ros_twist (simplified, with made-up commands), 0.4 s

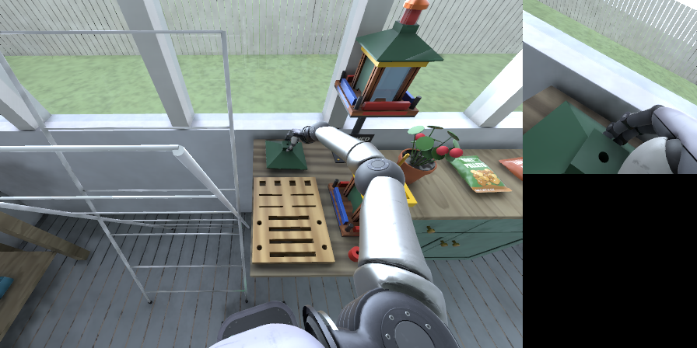R 692 -296 871, 11 41 -91, 96 -27 0, 39, tips 12 14 104, 20 65 105, 6 66 105, -8 34 52. Base. Head -15 51. Camera 126 -23 1439, 61 -17 -78, -27 -96 0

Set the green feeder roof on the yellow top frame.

twist: {linear: {x: -0.134, y: -0.030, z: 0.160}, angular: {x: -0.03, y: 0.00, z: 0.02}}
gripper: {position: 0.024}
thumb: {thumb_x: 0.000, thumb_y: 0.000, thumb_z: 0.000}
index: {index_x: 0.000, index_y: 0.000, index_z: 0.000}
middle: {middle_x: 0.000, middle_y: 0.000, middle_z: 0.000}
ring: {ring_x: 0.000, ring_y: 0.000, ring_z: -0.003}
cmd_vel: {linear: {x: 0.000, y: 0.000}, angular: {z: 0.000}}
head: {pan: 0.00, tilt: 0.00}
